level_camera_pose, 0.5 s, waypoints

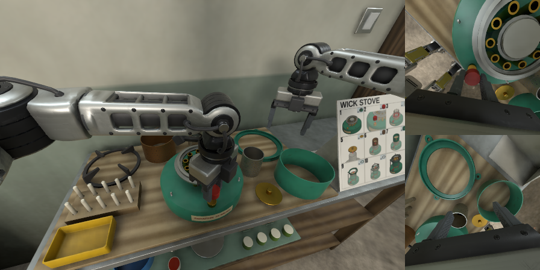R 274 269 427, 0 100 0, 89 0 -45, 90. L 26 328 230, 0 100 0, 64 0 77, 33. Base. Camera 452, 0 58 82, 100 0 0
R569567357500600500589500455090 L506582308500600500564500577033 B500500500

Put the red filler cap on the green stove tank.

L506585308500600501564500577027
